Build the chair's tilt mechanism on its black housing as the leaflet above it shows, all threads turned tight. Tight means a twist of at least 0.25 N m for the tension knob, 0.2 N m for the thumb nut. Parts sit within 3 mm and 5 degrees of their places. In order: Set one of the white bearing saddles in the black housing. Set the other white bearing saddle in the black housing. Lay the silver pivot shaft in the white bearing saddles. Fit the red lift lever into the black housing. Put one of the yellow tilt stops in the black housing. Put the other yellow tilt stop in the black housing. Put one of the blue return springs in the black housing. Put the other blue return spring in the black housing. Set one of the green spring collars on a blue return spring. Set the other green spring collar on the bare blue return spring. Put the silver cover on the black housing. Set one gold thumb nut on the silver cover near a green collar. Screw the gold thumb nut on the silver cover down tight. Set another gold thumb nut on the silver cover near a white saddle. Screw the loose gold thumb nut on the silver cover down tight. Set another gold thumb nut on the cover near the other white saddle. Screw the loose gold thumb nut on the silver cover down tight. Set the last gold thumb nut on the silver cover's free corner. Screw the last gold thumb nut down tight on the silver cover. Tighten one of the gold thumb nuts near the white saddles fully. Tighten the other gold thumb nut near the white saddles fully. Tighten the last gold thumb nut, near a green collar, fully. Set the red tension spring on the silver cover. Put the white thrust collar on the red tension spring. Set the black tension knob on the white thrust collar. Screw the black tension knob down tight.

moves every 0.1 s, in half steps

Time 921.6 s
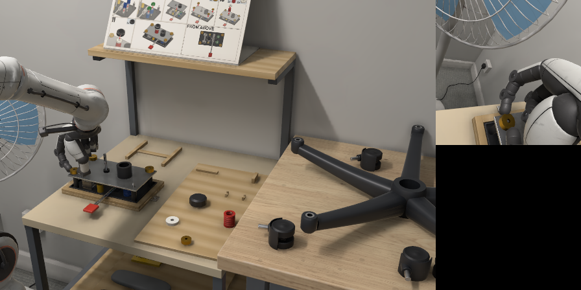C526 R401682578499600503452496588003t512548655i537580657m509563599r486558589l469557580e386575463

Rt508502498i494497497
Rt509502498i494497497
Rt509503498i494496497
Rt509504498i495496497
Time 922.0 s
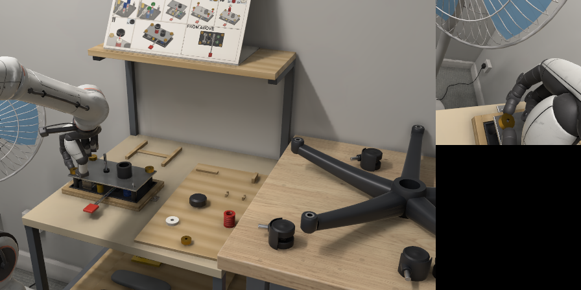C526 R401682578499600503452497588008t519544655i529584657m509563599r486558589l469557580e386575463

Rt508505498i496495497
Rt505505498
Rt502502499i499498499
Rt501497499i500502499
